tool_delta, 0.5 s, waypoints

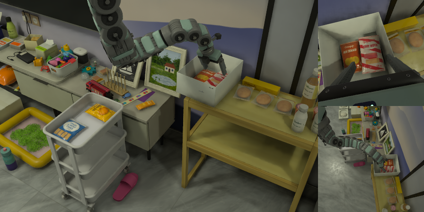R 259 981 1468, 33 91 27, 76 -9 -64, 100. Base. Camera 1843, -2 64 77, 100 2 0

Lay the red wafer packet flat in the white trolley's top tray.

R500500577498500504500 B500500500
